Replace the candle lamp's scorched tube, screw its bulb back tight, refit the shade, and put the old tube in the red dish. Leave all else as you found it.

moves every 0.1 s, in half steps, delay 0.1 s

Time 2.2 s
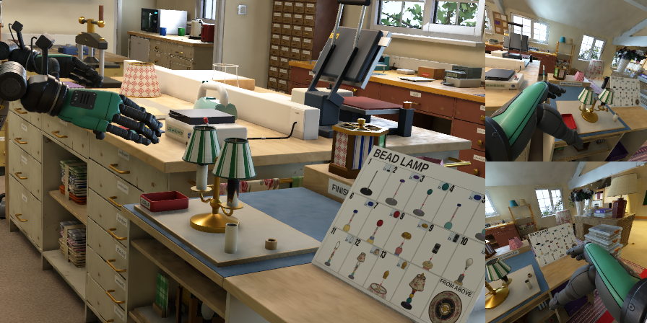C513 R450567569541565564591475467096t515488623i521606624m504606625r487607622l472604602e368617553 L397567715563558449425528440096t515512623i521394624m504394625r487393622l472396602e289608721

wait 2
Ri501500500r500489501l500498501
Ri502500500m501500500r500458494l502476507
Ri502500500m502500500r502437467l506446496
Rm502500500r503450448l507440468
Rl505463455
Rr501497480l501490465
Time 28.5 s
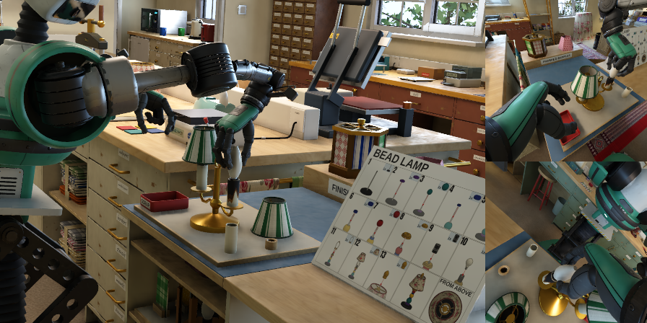C513 R500601665500600500419500441036t515521624i524572626m506572626r490542557l478541552e484542610 L448592713521582447407500463045t515483624i524423625m506423625r490460566l478461560e345600721

R501500497502620499500i500501500m501501499r500499503l500499503
R501500497503622501500r500500502l500500502
R499500498503622501500r500500502
R499498498503624501500r500500502l501500502
R499496498503624501500r500500502
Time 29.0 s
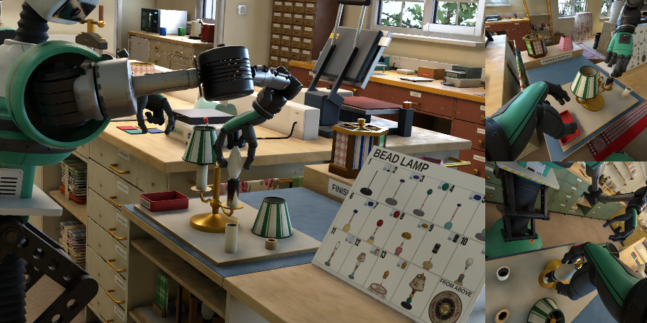C513 R500601665501600499408501539040t515520624i524575626m507574625r490541563l478540557e493541586 L448592713521582447407500463045t515483624i524423625m506423625r490460566l478461560e345600721

R499496498503622501500r500500502l500500502e493460395 Le500500500
R500496500504618499500
R498498501504610499500r500499501e470420448
R497498502503600501500r500499501l501499501
R497498502502590499500
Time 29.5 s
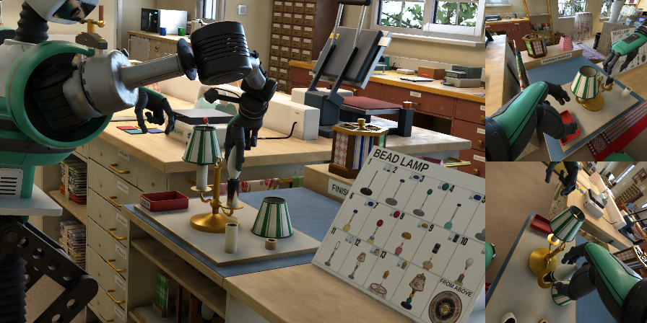C513 R500601664500600500484500599040t515519624i524575626m507574625r490541566l478540559e490530564 L448592713521582447407500463045t515483624i524423625m506423625r490460566l478461560e345600721

R497498499502580499500e434382546
R501498497500566500500e447416542
R501498497500558500500e467454529
R500500500500556500500e484478523
R500498500500560500500e495492518
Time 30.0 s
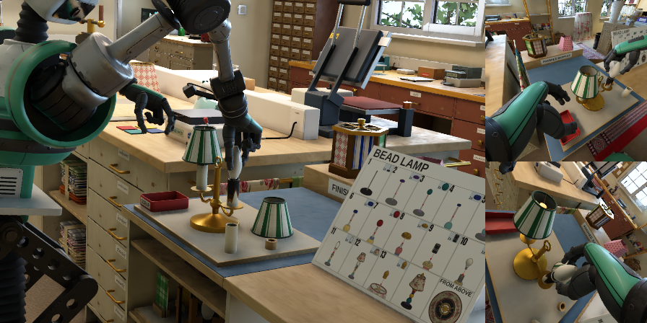C513 R500601664499600500544501590040t515519624i524575626m507574625r490540566l479539560e478508571 L448592713521582447407500463045t515483624i524423625m506423625r490460566l478461560e345600721

R501498502500576500500e512516518
R499500503502594499500e526536526
R501500504502610499500e534552547
R501498502502618499500
R500500500500622500500
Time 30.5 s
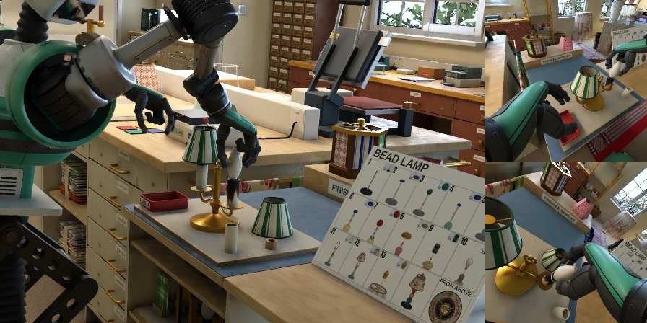C513 R500601664500600500597500526040t515519624i524575626m507574625r490540566l479539560e483514581 L448592713521582447407500463045t515483624i524423625m506423625r490460566l478461560e345600721

R498498501500622500500
R496500501498622501500
R497500499499622503500
R499502498499624503500
R499502498501622502500
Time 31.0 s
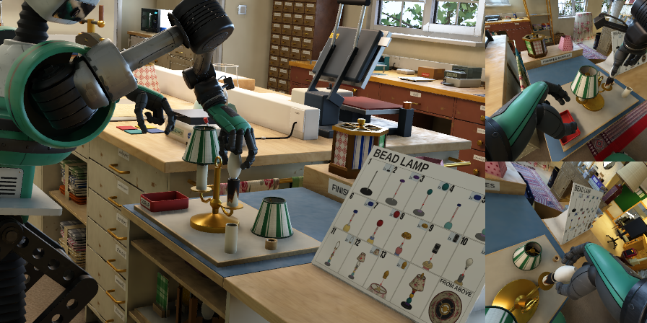C513 R500600664500600500578500437040t515519624i524575626m507574625r490540566l479539560e480519600 L448592713521582447407500463045t515483624i524423625m506423625r490460566l478461560e345600721

R497502499500610500500
R498500501500594500500
R500500500500562500500e493522526
hold
hold
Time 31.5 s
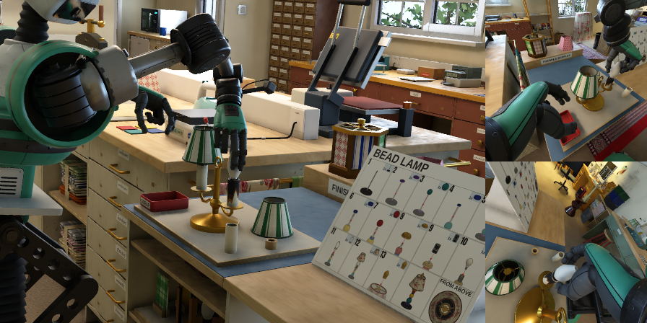C513 R500601665500600500511500401040t515519624i524575626m507574625r490540566l479539560e479529612 L448592713521582447407500463045t515483624i524423625m506423625r490460566l478461560e345600721

hold
hold
Rt500504500i499495500m500496500
Rt500510500i499489500m500490500
Rt500503500i500496500m500497500
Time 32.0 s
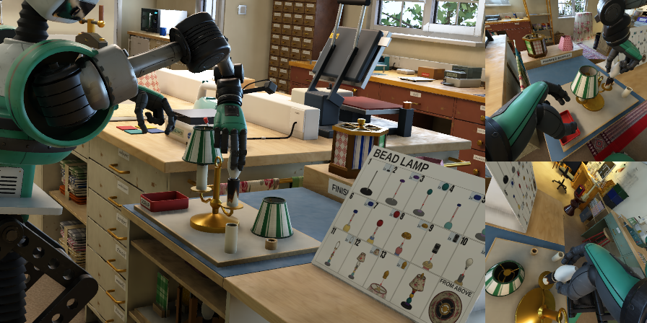C513 R500601664500600500511500401035t515522624i524572626m507572625r490540566l479539560e478529612 L448592713521582447407500463045t515483624i524423625m506423625r490460566l478461560e344600721

Rt501506499i500497499m500498499r500500499l500501499
Rt501510497i500497498m499496498r500500497l500500497
Rt501516496i499492498m499492498
Ri499494499r500500497l501500497
Rr500500497l501501497
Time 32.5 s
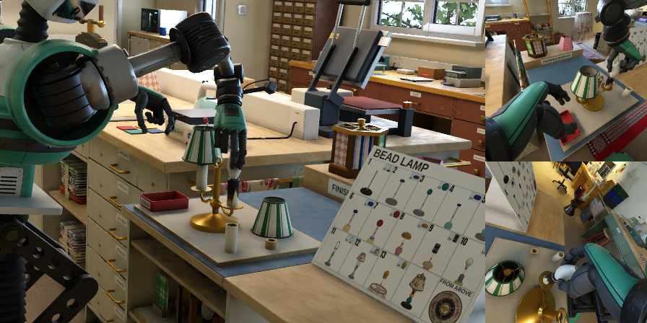C513 R500601665500600500511500401024t515528624i524566625m506568625r490540563l479539557e478529612 L448592713521582447407500463045t515483624i524423625m506423625r490460566l478461560e345600721

R499498498500492500500r500500497
R499498498500470500500r500500497l500500498
R500498500500442500500r500500497l500500498
R500498500500412500500
R499498498500392500500
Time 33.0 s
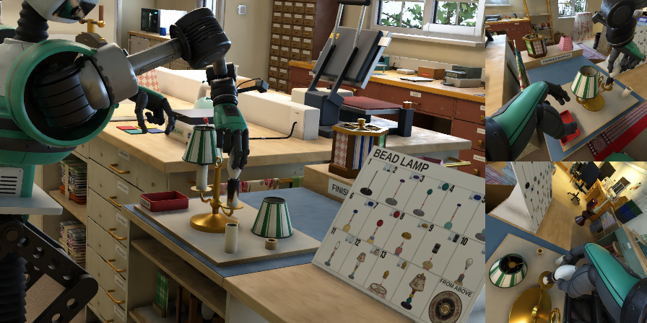C513 R500601665500600500537500407024t515528624i523566625m506567625r491540559l479540553e479527611 L448592713521582447407500463045t515483624i524423625m506423625r490460566l478461560e345600721

R499498498500382500500r499501498l500501498e525474429
R502498499500380500500
R502498499500380500500
R502498499500380500500r500502499l500501499e522484399
R502498499500380500500
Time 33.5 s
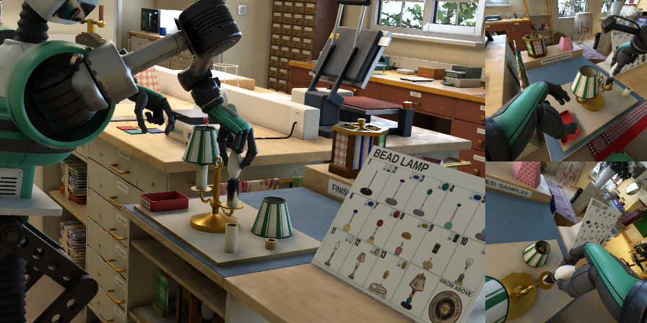C513 R500601665499600500599501483024t516527624i523565625m506567625r490541557l478541551e484520593 L448592713521582447407500463045t515483624i524423625m506423625r490460566l478461560e345600721

R502498499500380500500e518508390
R503498498500380500500
R503498498500384500500e511526404
R503498498500398500500
R503500498501412502500t499514497r500501500
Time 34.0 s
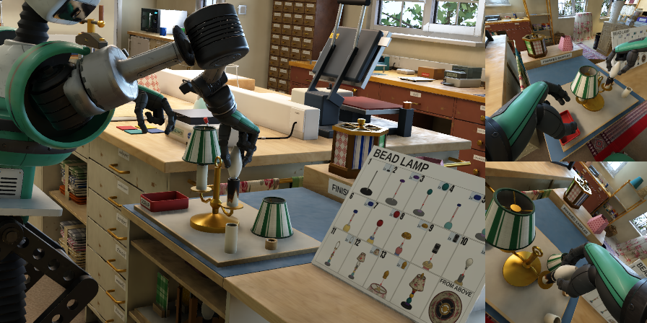C513 R499600664500600499566501575024t516527624i523565625m506567625r490542556l478542551e488523567 L448592713521582447407500463045t515483624i524423625m506423625r490460566l478461560e345600721

R504500499501418502500
R506500501501420502500e516558470
R504500502501420502500e524586482
R506500501501416502500e524600496
R506500501499408503500t498514496e522600522
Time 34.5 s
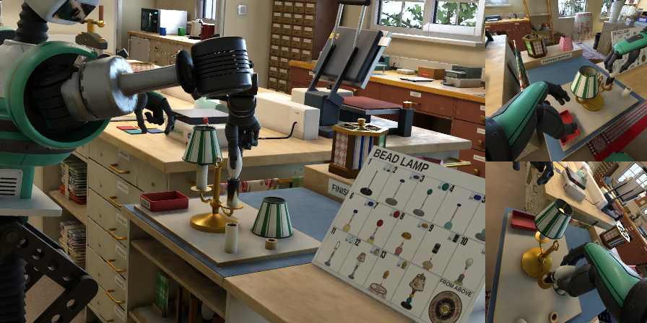C513 R499600664501600499500501600024t516527624i523565625m506567625r490543556l478542551e491535559 L448592712521582447407500463045t515483624i524423625m506423625r490460566l478461560e345601721

R506500501499398503500
R503502501499390503500
R504502502499384503500e506528597
R502502503498380504500
R502500503498378504500e487504626
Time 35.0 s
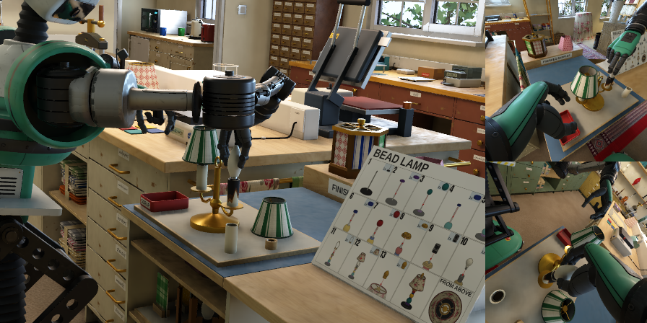C513 R500600664501600500420501561024t516528624i523566625m506567625r490543556l478542551e495551571 L448592712521582447407500463045t515483624i524423625m506423625r490460566l478461560e345600721

R499500503497378502500e477492628
R499500503498380501500
R499500503498386501500
R497500502498392501500e461474590
R497500502497400499500e459444575
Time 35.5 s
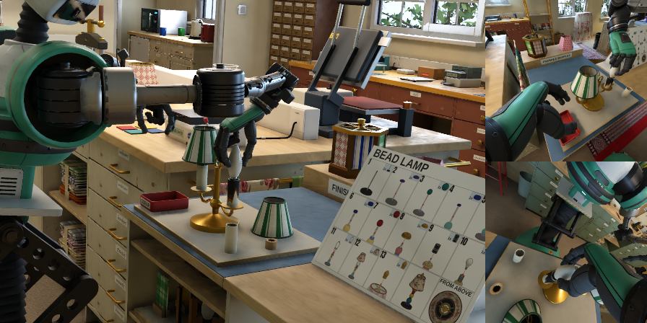C513 R500600664500600501407500464024t515528624i523566625m506568625r490543556l478542551e490551600 L448592713521582447407500463045t515483624i524423625m506423625r490460566l478461560e345600721

R497498502497410499500e459434558
R498498501497440499500
Rt497512496m501493497
hold
hold
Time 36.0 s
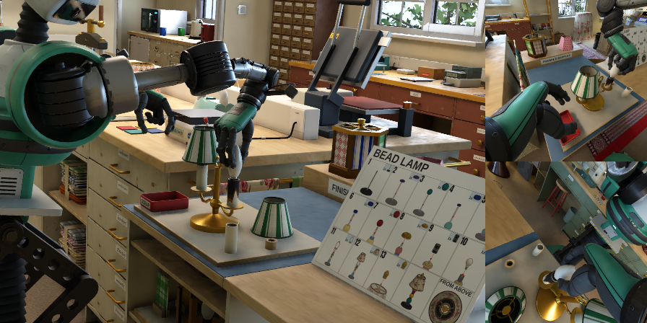C513 R500600664500600500437500422024t514528624i523566625m506568625r490543556l478542551e483541611 L448592713521582447407500463045t515483624i524423625m506423625r490460566l478461560e345600721

hold
Rt500508498i500497499m500496499
Rt500501500i500499500m500499500
R497496502t500499500i500501500m500501500
R498496501500502500500t500499500i500502500m500502500
R498496501500518500500t500499500i500503500m500502500e501496497
